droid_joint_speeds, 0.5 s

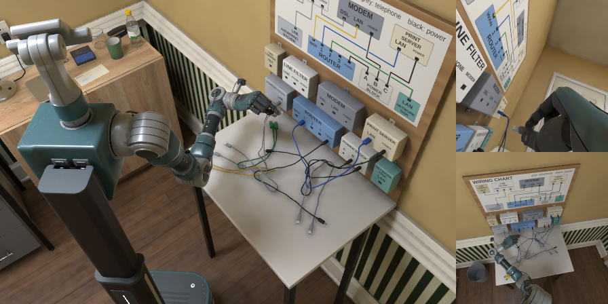R joints 18 8 10 80 -105 -105 83, 405 -482 239, -40 -84 -36, -28 -26 92, 0, tips 15 35 125, 16 55 126, 7 45 63, -10 43 56, -22 42 51. Torso joints 864. Base. Camera -626 -485 1248, 64 11 -76, 8 -99 -8

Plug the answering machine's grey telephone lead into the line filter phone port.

[0.09, 0.19, -0.26, -0.40, -0.20, 0.21, 0.11, 1.00, 0.000, 0.003, -0.001, 0.001, -0.003, -0.002, 0.000, 0.000, 0.000, 0.000, 0.000, 0.000, 0.000, 0.000, 0.000, 0.000, 0.000, 0.000, 0.000]
